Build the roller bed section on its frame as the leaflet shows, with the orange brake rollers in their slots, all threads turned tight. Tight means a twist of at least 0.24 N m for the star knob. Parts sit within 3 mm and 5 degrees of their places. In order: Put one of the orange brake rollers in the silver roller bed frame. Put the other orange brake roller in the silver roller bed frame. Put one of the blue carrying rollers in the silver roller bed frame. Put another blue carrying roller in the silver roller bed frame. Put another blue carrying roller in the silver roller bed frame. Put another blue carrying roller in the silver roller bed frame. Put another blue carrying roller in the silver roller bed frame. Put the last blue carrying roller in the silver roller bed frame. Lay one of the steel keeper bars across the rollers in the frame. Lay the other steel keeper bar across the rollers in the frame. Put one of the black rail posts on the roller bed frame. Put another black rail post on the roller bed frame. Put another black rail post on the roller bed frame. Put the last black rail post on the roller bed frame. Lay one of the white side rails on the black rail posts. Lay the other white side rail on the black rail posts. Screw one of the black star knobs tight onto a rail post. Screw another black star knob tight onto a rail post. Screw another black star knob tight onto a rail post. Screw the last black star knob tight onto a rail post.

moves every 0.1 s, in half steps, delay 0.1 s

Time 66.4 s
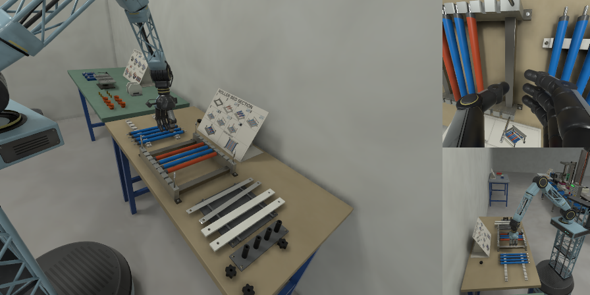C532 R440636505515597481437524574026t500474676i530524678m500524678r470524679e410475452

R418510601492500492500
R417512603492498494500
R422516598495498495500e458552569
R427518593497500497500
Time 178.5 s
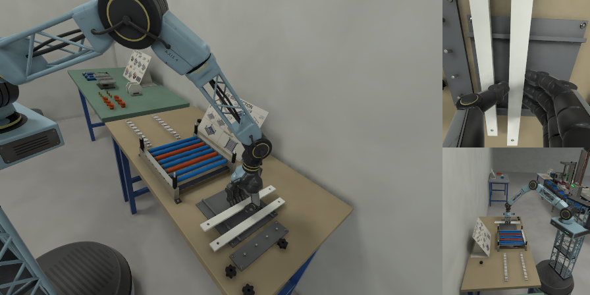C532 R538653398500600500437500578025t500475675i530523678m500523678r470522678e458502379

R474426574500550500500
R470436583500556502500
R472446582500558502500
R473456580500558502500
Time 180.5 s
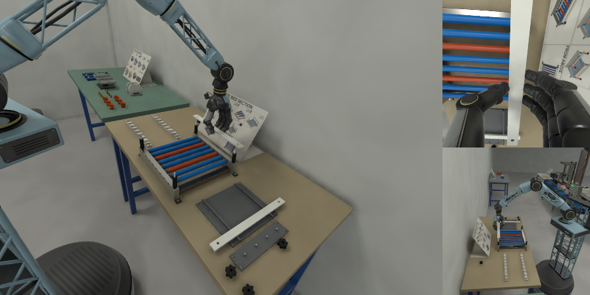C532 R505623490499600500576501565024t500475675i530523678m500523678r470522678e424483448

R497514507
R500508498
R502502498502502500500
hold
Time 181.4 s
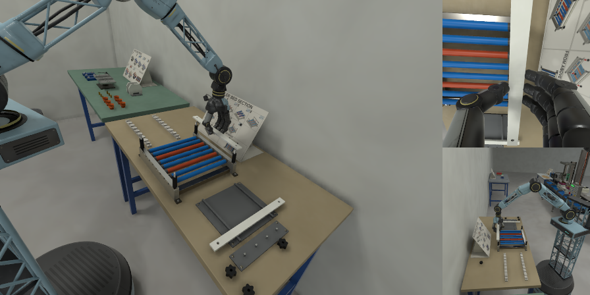C532 R504626491500600501576500565024t500475675i530523678m500523678r470522678e425485448

R498522498
R500518498
R500514498
hold
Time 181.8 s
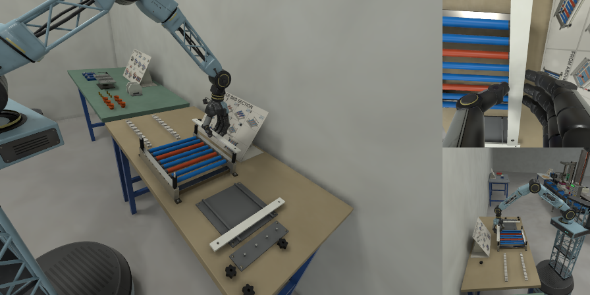C532 R503630491500600500576500565024t500475675i530523678m500523678r470522678e426487449

hold
R498500500
hold
hold
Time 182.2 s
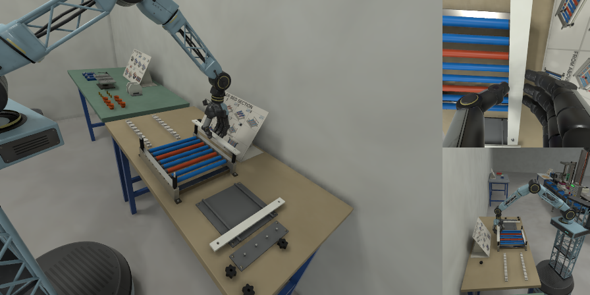C532 R503632491499600500576501565024t500475675i530523678m500523678r470523678e426488449

hold
R500504500500498498500
R500510500t500512496i500492498m500493498r500491497
R500512500t500504499i500497499m500497499r500497499
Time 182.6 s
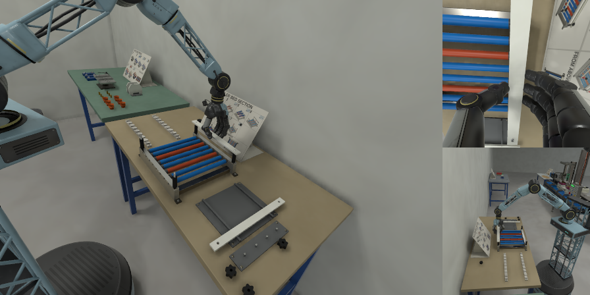C532 R503633491500600500576500565024t500475675i530523678m500523678r470523678e426488450

R500510500t500499500i500501500m500501500r500501500
hold
Ri500501500m500501500r500501500
Rt500500499i500501500m500501500r500501500
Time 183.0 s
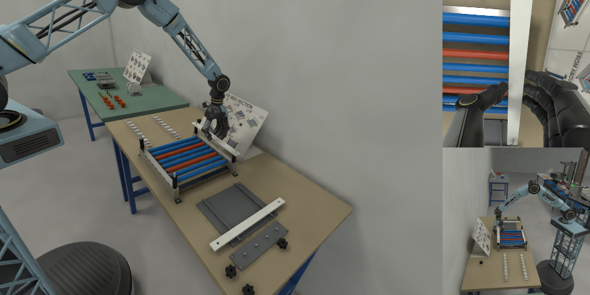C532 R503635491500600500576500565028t500473675i530524678m500524678r470524678e426489450

Rt500498500i500503500m500503500r500503500
Rt500496500i500504500m500504500r500504500
Ri500503500m500503500
R500498500t500498500i500502500m500502500r500504500
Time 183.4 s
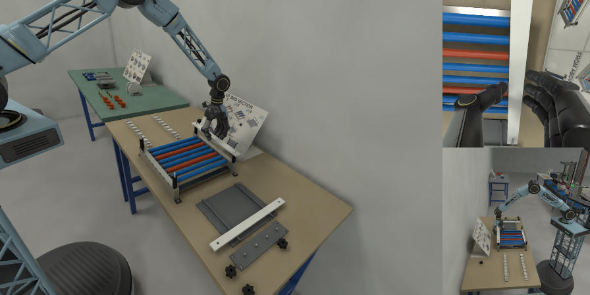C532 R503634491500600500576500565034t500470675i530528678m500528678r470527678e426489450

R500484500t500499500m500502500r500502500
R502468498m500501500
R505456485
R513456466500504500500
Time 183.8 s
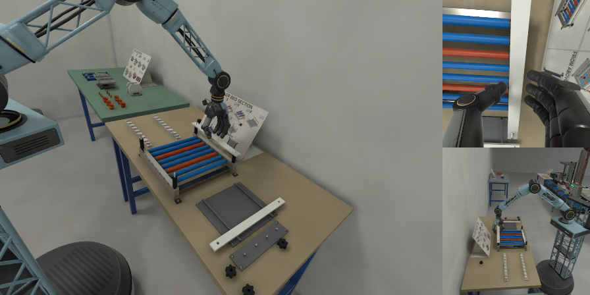C532 R504630490500600500576500565036t500469675i530529678m500529678r470529678e425487449

R525462437500512500500
R535472412500524500500
R541482392500534502500
R545490385500542502500
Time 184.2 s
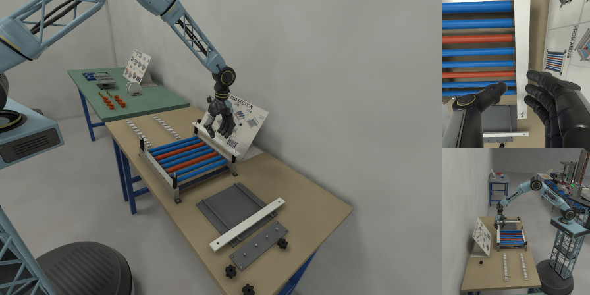C532 R509623476501600500583500556036t500469675i530529678m500529678r470529678e425481443

R547494384498548500500
R546498387498550500500
R543502392500552500500
R543506392500552500500
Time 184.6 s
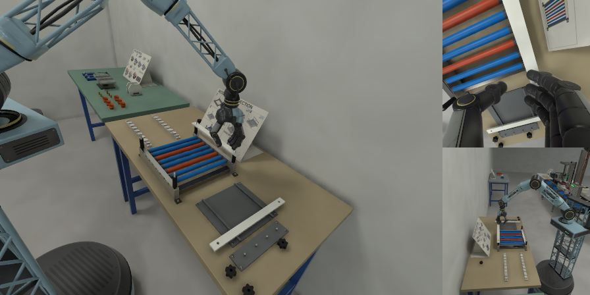C532 R519622452500600499597500524036t500469675i530529678m500529678r470529678e430481435

R540508396500552500500
R539508401500552500500
R539510401500552500500
R539514401500552500500
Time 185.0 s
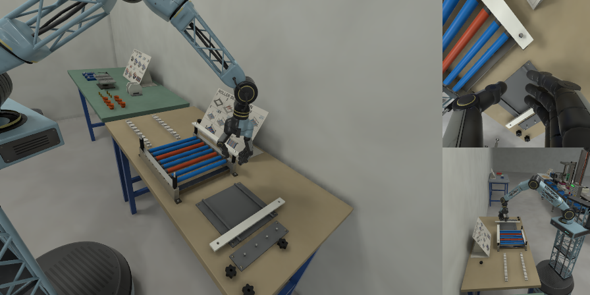C532 R528624431499600500599501486036t500469675i530529678m500529678r470529678e436483428

R540518398500552498500
R541520394500552498500
R542526390500550500500
R546532387500548500500e544552467
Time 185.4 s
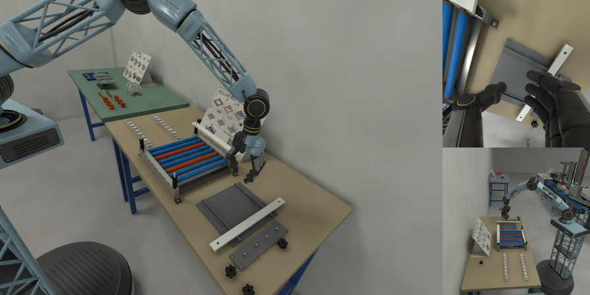C532 R536628410499600500587501450036t500469675i530529678m500529678r470529678e443489422

R541542394500544500500e544556467
R538548405500538498500e542556462
R530552423500528498500
R520554444500516498500
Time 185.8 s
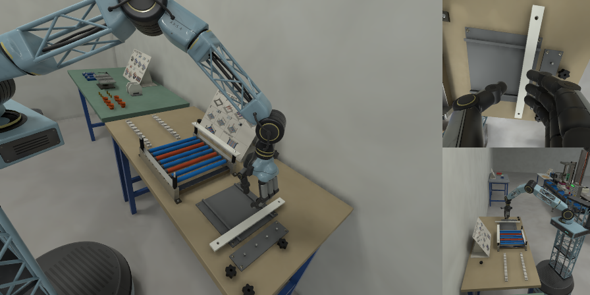C532 R545637389499600500568501427036t500469675i530529678m500529678r470529678e453501414

R512548471500508498500
R505538487
R502528498
R500520500
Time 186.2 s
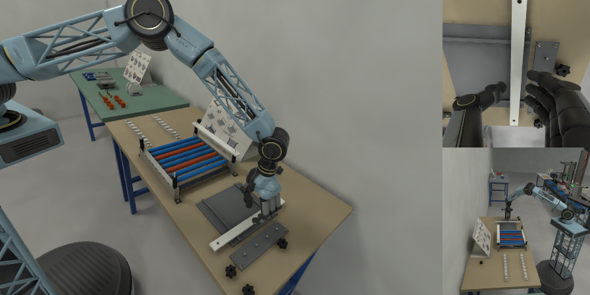C532 R548646383499600500564501423036t500469675i530529678m500529678r470529678e458509410

R498510500
hold
hold
hold
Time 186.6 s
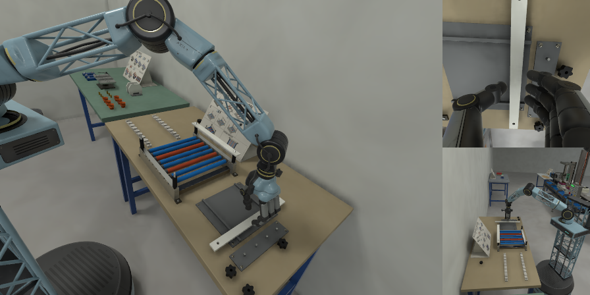C532 R547648383500600500564501423036t500469675i530529678m500529678r470529678e458511409

R500500500
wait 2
R500516502
R500532502498498500500
R500544502
R500544502
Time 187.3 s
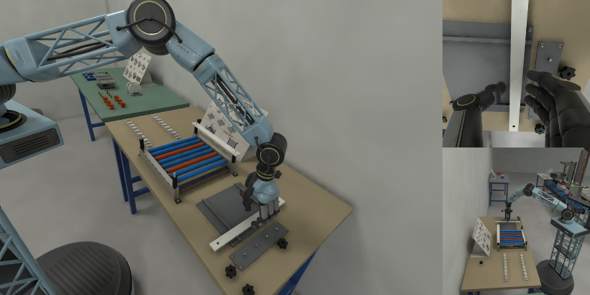C532 R547651383499600500564500423036t500469675i530529678m500529678r470529678e459513410

R498536500
R500524500i500498500m500499500r500497499
R500512500t500504500i500495500m500495500r500494499
Rt500504501r500494500
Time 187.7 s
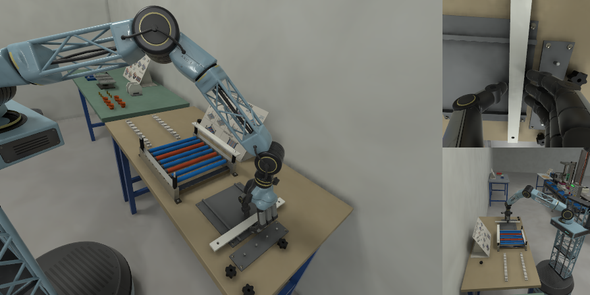C532 R548659383499600499565500424036t500469675i530528678m500529678r470529678e461518410

R500500500i500495500m500495500
Rt500504500i500495500m500495500r500496500
Rt500501500i500495500m500495500r500495500
Ri500499500m500499500r500499500
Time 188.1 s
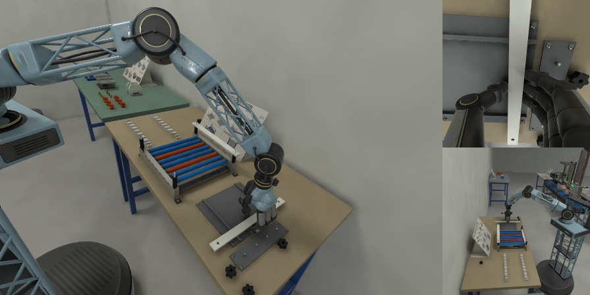C532 R548659383499600499565500424027t500472676i530523678m500523678r470523678e461518409

Rt500508498i500497499m500498499r500497499
Rt500516495i500494498m500495498r500494498
Rt500521492i500491497m500491497r500490497
hold
R498492500i500489496m500490496r500489496
R496478501t500519493
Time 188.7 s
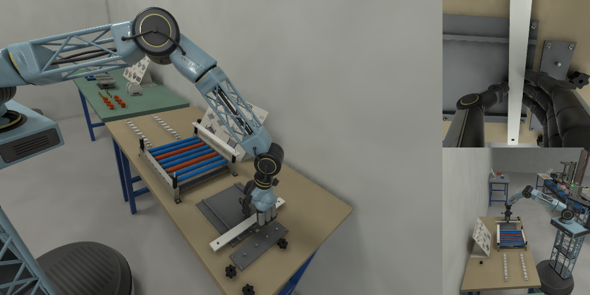C532 R548659383499600499565500424024t500475675i530522678m500523678r470522678e461518409

R485460507500498500500
R467448518500494500500
R444440531500486500500
R420440545500474500500
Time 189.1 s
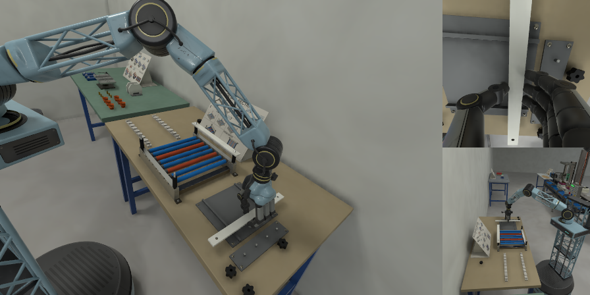C532 R544653385500600500566500425024t500475675i530522678m500522678r470522678e458511411

R407442552500464502500
R400446556500458502500
R401452553500454502500
R403458553500452502500
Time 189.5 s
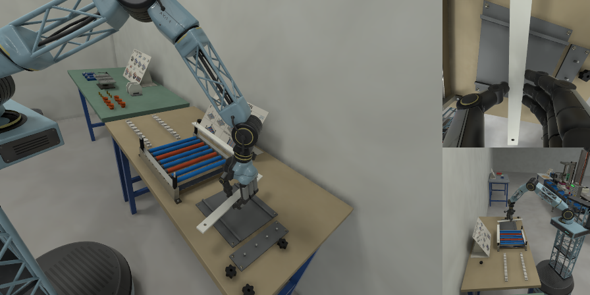C532 R526641394500600500582500442024t500475675i530522678m500522678r470522678e446490415

R407462552498450502500
R411466549498450502500
R413468551499450504500
R414470546501452504500
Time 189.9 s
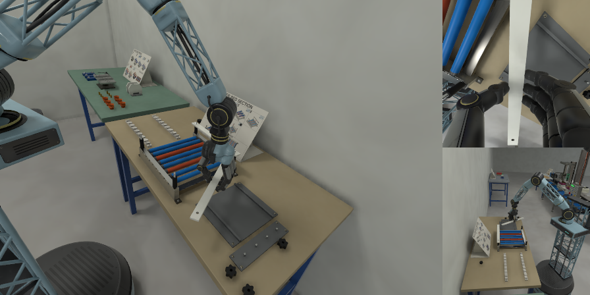C532 R507633405501600500597499475024t500475675i530522678m500522678r470522678e433474416

R413472549500452502500
R411474549500452502500
R409474552500452502500
R409476552500452502500
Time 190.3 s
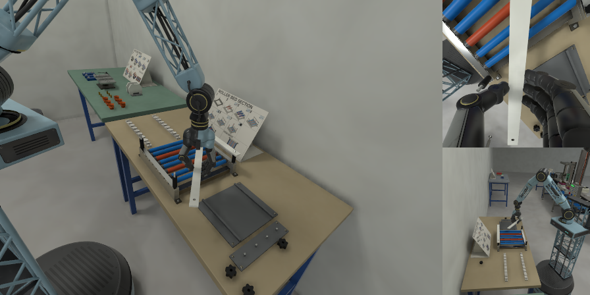C532 R488627415500600500600500510024t500475675i530522678m500522678r470522678e422463416

R403478553498452502500
R396480559498452502500
R395484559500456502500
R398490556500462502500
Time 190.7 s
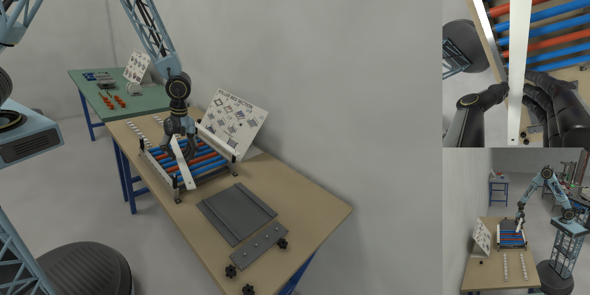C532 R468622426500600499590500543024t500475675i530522678m500522678r470522678e409454416

R409498550500470502500
R424506544500478502500
R442512534500488502500
R460514522
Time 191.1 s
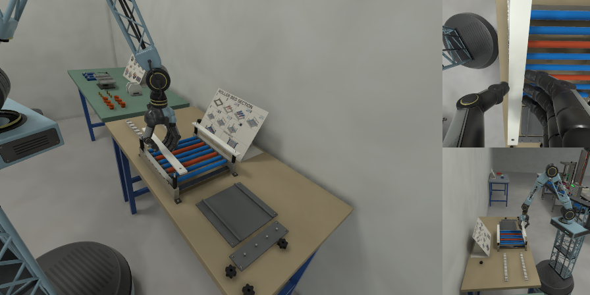C532 R449622436500600499578500563024t500475675i530522678m500522678r470522678e400449418

R476516514
R489516505
R498512500
R500506500
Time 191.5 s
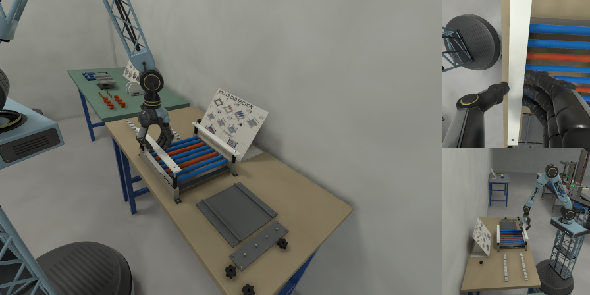C532 R443625440500600499576501564024t500475675i530522678m500522678r470522678e399450421

hold
hold
hold
hold
R500508500500498500500
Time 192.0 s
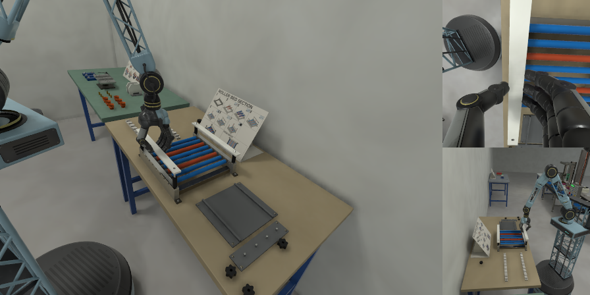C532 R443626440499600500577501564024t500475675i530522678m500522678r470522678e400451422

R500516498
R500522498
R500520500
R498516500
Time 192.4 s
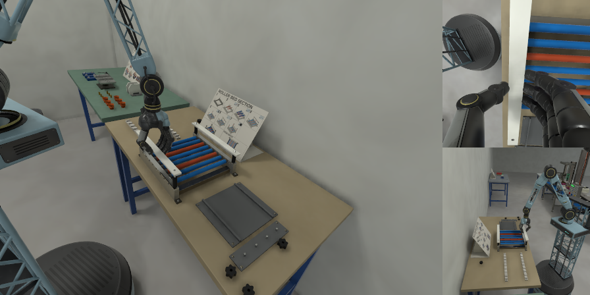C532 R443629439499600500576501565024t500475675i530522678m500522678r470522678e403453423

R500512500
hold
hold
hold
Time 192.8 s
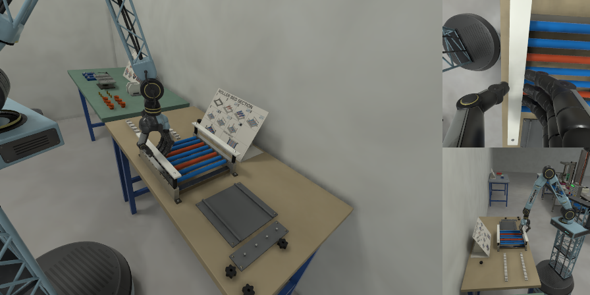C532 R443632439499600500576501565024t500475675i530522678m500522678r470522678e405454424

R498506500
R500514500t500514495i500491497m500492498r500491497
R500516500t500505498i500497499m500497499r500497499
R500510500t500499500i500501500m500501500r500501500
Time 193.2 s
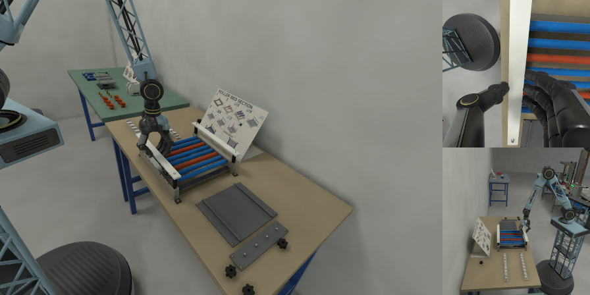C532 R443633439499600500576501565024t500475675i530522678m500522678r470522678e406455424

hold
Ri500501500m500501500r500501500
R500500500t500499500i500501500m500501500r500501500
Rt500497500i500503500m500503500r500503500
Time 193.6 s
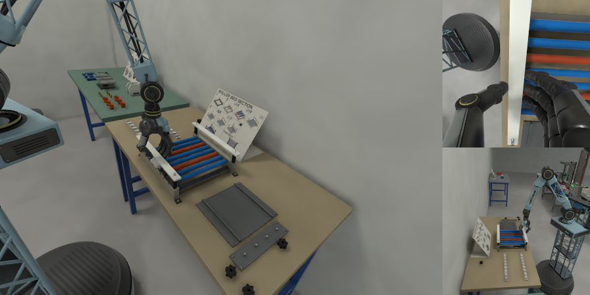C532 R443634439499600500576501565028t500473676i530524678m500524678r470524678e407456425

Rt500495500i500506500m500505500r500506500
Rt500495500i500505500r500505500
Rt500498500
R500498500
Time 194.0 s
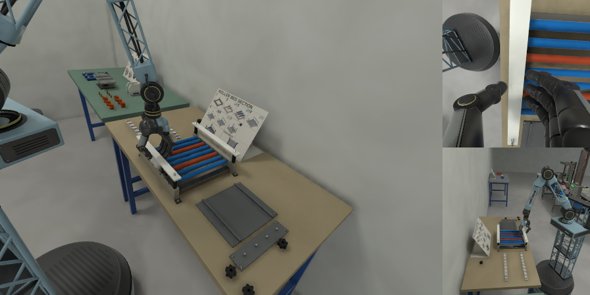C532 R443634439499600500576501565037t500468676i530529678m500529678r470529678e407456425

R500482500
R500466500
R500460500
R500466500
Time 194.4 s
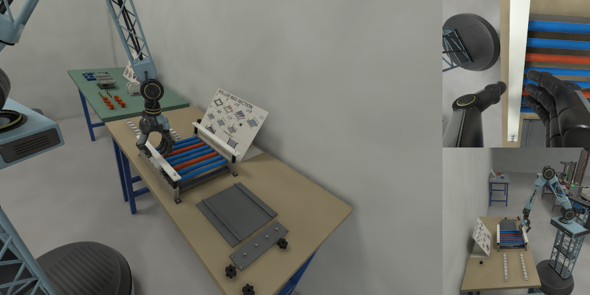C532 R443631439500600500576501565038t500468676i530530678m500529678r470530678e405454423

R500480500
hold
hold
hold
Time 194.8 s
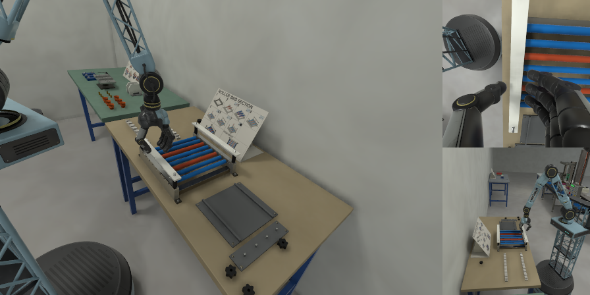C532 R443626439500600500576501565038t500468676i530530678m500529678r470530678e401451421

hold
hold
Rt500497501i500505501m500503501r500505501
Rt500482505i500520503m500518504r500520503
Rt500460506i500557500m500535505r500557500
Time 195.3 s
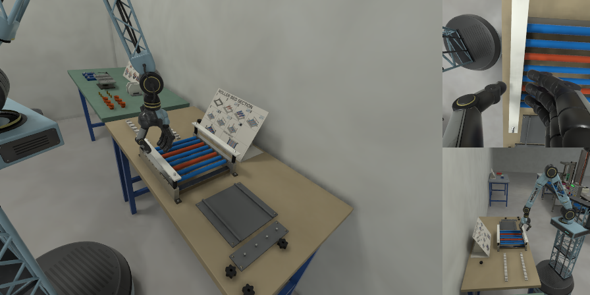C532 R443626439499600500576501565038t500468676i530530679m500530678r470530679e401451422

Rt500446500i500574489m500551500r500574489
Rt500454496i500567480m500545496r500567480
Rt500472494i500543478r500543478
Rt500487496r500521485
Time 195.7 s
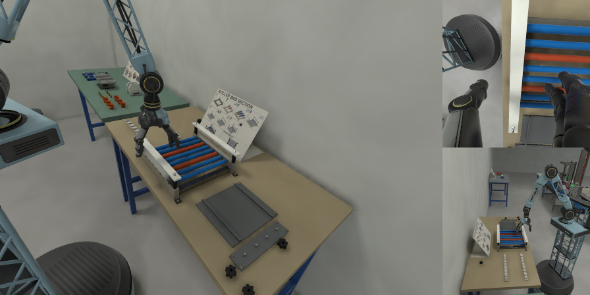C532 R443626439499600500576501565134t500421680i530602673m500578682r470602673e401451422

Rt500494497i500511491r500511491
hold
R505494493t500502499m500497500
R512486483t500506500i500501499m500494500
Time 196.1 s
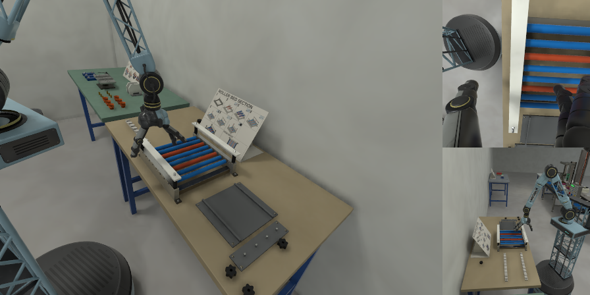C532 R443626439499600500576501565152t500408676i530624658m500590678r470624657e401451422

R527480465500502500500t500509500m500491500
R544482443500504500500t500510499m500490499
R560488421500508498500t500510499m500490499e520500461
R572496403500510498500t500508499m500490499e533506456
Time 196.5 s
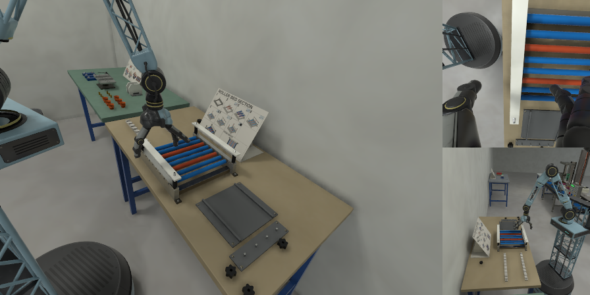C532 R448623433500600500577501564140t500417676i530625657m500580679r470625657e401450416

R577500396502514498500t500507500m500490500e542512449
R580506393502516498500t500506500m500489500
R580510393502516498500t500507500m500489500
R579512396502518498500t500507500m500488500
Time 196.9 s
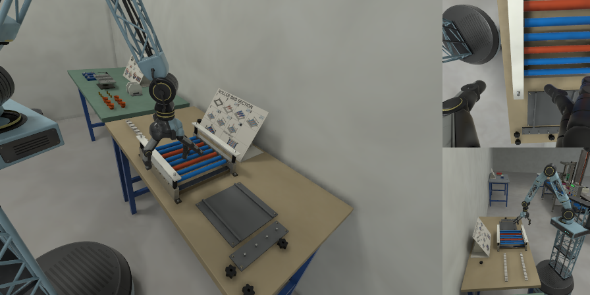C532 R464623412501600501582499557118t500426676i530625657m500567678r470625657e409452406

R580514393501520496500t500508500m500489500
R578516394499520496500t500508500m500488500
R579518396499520496500t500509500m500488500
R579518398501520496500t500509500m500488500
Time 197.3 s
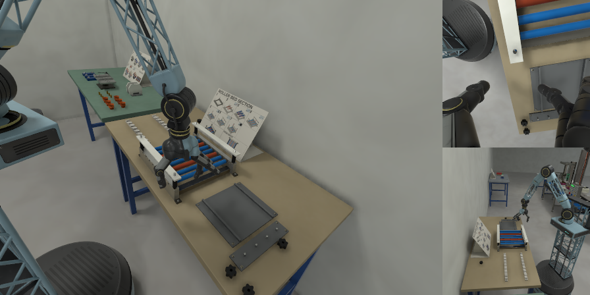C532 R483626388502600501590497543093t500435676i530625657m500552678r470625657e423459392

R578520394501518496500t500509500m500488500
R578522394501518496500t500509500m500488500
R579526398501518496500t500509500m500489500
R579528398499518496500t500509500m500495500
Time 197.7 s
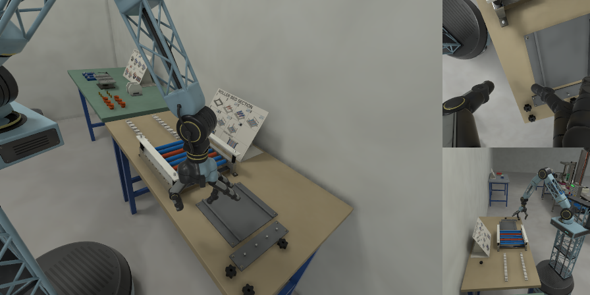C532 R498630369504600502594495532073t500443676i530625657m500540678r470625657e431466383

R577530398499516496500t500510500m500495500
R576532402499514496500t500511500
R568534413501510496500t500512500
R557536427499506496500t500512500m500499500
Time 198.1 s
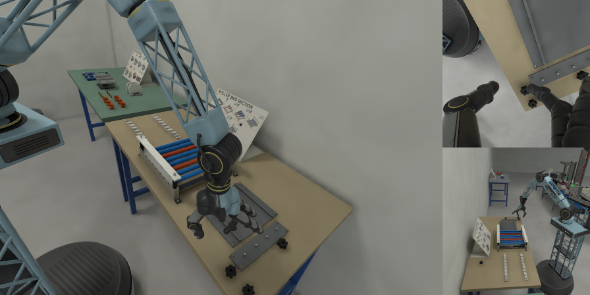C532 R514637348506600501598494521055t500454676i530625657m500532678r470625657e442478373

R539536448499504496500t500504499i500499501m500493499r500498502
R526534469t500501500i500500499m500500501r500499500
R515530484t500502500i500500499m500501500
R507522496t500504500i500501499
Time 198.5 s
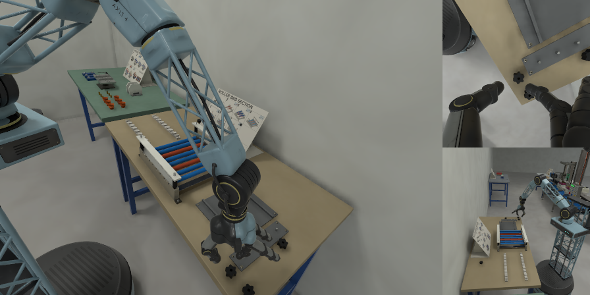C532 R524645336507600501598493517044t500462676i530624658m500529678r470623658e449490365

R502514502r500505496
Rr500505496
Ri500499501
hold
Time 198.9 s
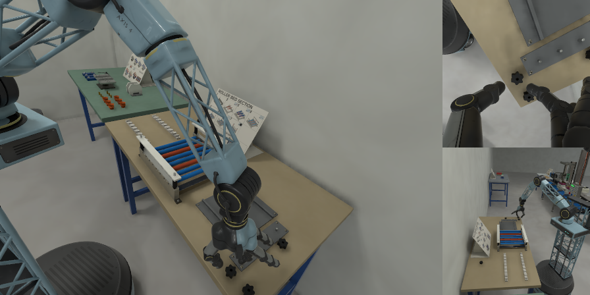C532 R525648335507600501598492518042t500465676i530625656m500531678r470622659e450491364

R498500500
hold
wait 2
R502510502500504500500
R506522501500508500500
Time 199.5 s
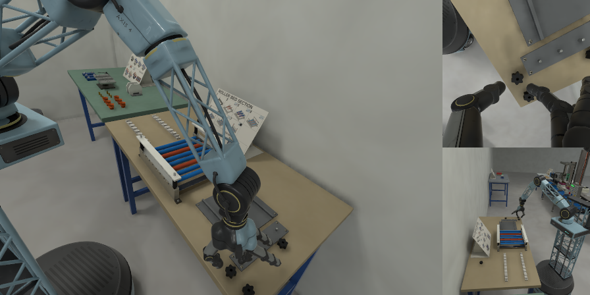C532 R525648335508600501598492518042t500466676i530625657m500531678r470625657e450491364

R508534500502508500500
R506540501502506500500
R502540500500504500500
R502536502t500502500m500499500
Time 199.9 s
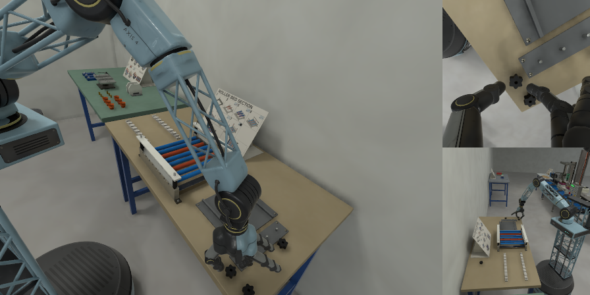C532 R526655335507600502599492512042t500466676i530625657m500531678r470625657e454498364

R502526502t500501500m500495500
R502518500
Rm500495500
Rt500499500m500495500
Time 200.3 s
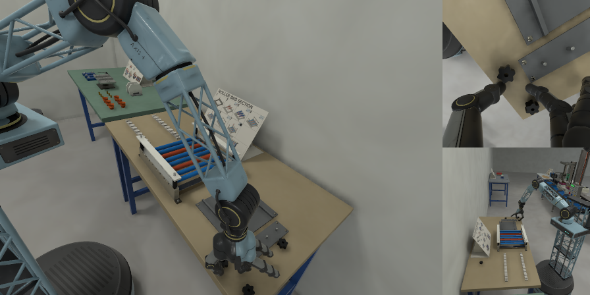C532 R527660336507600501599492512038t500467676i530625657m500528678r470625657e455500364

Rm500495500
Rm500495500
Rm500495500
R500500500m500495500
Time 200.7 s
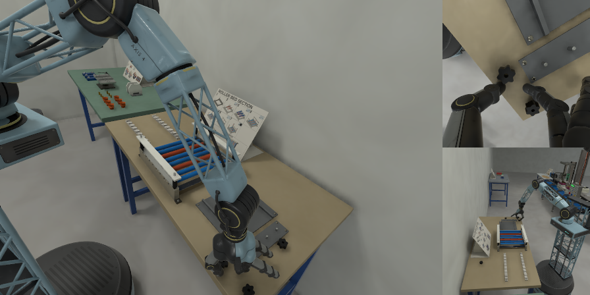C532 R527660336508600501599492512033t500466676i530625657m500523678r470625657e455501363

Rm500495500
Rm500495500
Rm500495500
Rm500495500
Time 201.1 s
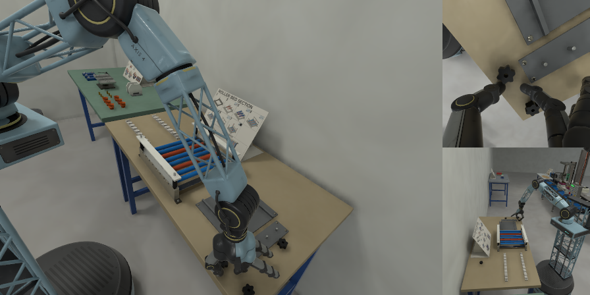C532 R527660336508600501599492512028t500466676i530625657m500517678r470625657e455501363

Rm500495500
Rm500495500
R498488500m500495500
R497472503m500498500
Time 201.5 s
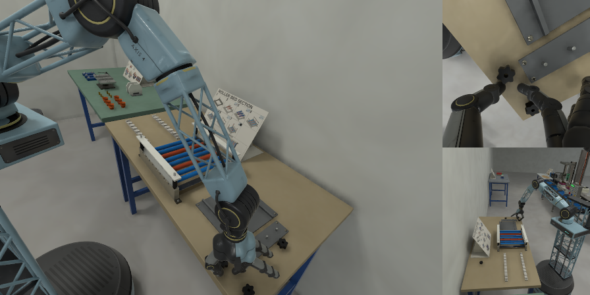C532 R527660336508600501599492512021t500466676i530625657m500511678r470625657e455500364

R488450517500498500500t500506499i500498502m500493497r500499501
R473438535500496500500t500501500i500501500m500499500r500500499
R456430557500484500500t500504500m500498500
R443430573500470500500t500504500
